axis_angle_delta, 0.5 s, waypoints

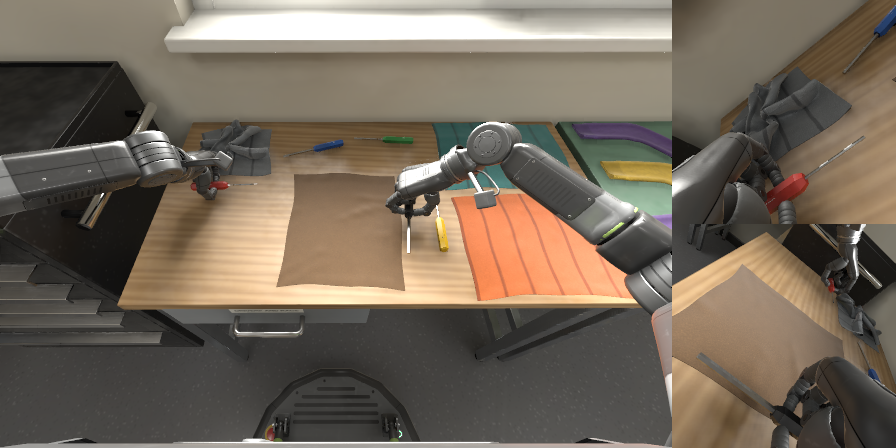R 486 -157 804, 0 0 -100, 12 99 0, 6, tips 18 32 107, 18 60 107, 6 45 63, -10 43 56, -22 42 51. L 557 282 803, 0 0 -100, -100 -5 0, 6, tips 18 -32 106, 18 -60 107, 6 -45 63, -10 -43 56, -22 -42 51. Base. Head 0 52. Camera 102 0 1335, 56 0 -83, 0 -100 0

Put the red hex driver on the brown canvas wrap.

right position: -1.2 2.3 1.2; rotation: 0.02 -0.01 -1.00 18.7; gripper: 0.0; thumb: 0.1 0.7 -0.4; index: 0.1 -0.8 -0.3; middle: 0.0 0.0 0.0; ring: 0.0 0.0 0.0; little: 0.0 0.0 0.0
left position: 0.0 0.0 0.0; gripper: 0.0; thumb: 0.1 -0.6 -0.3; index: 0.1 0.6 -0.3; middle: 0.0 0.0 0.0; ring: 0.0 0.0 0.0; little: 0.0 0.0 0.0
base: 0.0 0.0 0.0
head: -0.1 0.0
